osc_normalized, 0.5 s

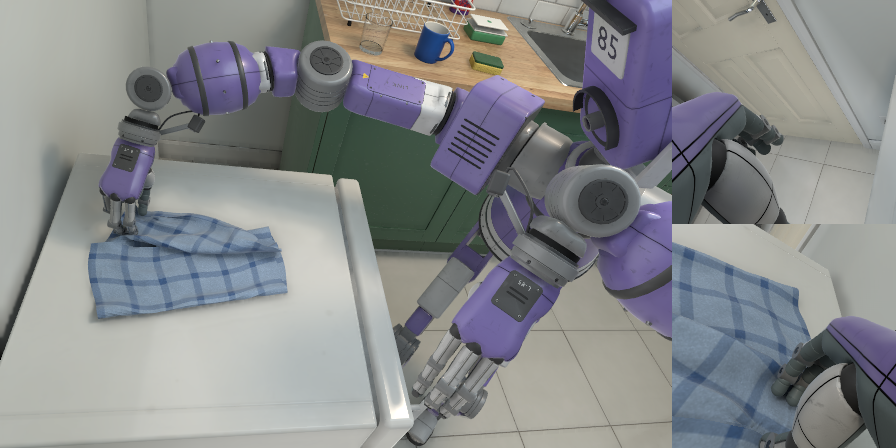R 555 -574 866, 2 1 -100, 89 45 2, 32, tips 15 24 124, 23 71 125, 6 71 125, -10 40 66. L 530 -34 1069, 0 0 -100, -100 0 0, 96, tips 15 12 123, 21 -106 124, 4 -106 125, -13 -107 122. Camera 872 -67 1510, -64 -29 -71, -59 77 23

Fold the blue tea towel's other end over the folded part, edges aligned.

[0.025, 0.014, -0.002, 0.000, 0.000, 0.000, 1.00, 0.012, 0.151, -0.046, -0.006, -0.069, -0.021, 0.000, -0.067, -0.028, 0.000, 0.000, -0.017, 0.000, 0.000, 0.000, 0.000, 0.000, 0.000, -1.00, 0.000, 0.000, 0.000, 0.000, 0.000, 0.000, 0.000, 0.000, 0.000, 0.000, 0.000, 0.000]
